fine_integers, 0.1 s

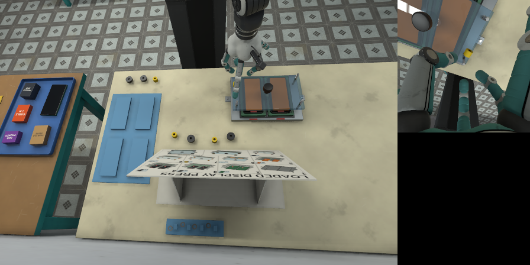R 441 186 147, 0 0 -100, -51 -86 0, 43, tips 0 -30 147, 113 -37 129, 18 24 147, -17 24 147, -112 -36 130. Base. Camera 928 114 739, -39 -10 -92, -3 99 -10
44137,18597,14748,30301,-8265,-12,4342,0,-2977,14708,11263,-3690,12898,1765,2393,14682,-1718,2413,14654,-11164,-3617,12958,0,0,0

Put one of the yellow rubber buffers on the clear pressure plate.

44089,18427,14258,30428,-7732,-21,4254,0,-2877,14708,11268,-3700,12889,1665,2393,14682,-1718,2313,14654,-11191,-3634,12931,1,0,1
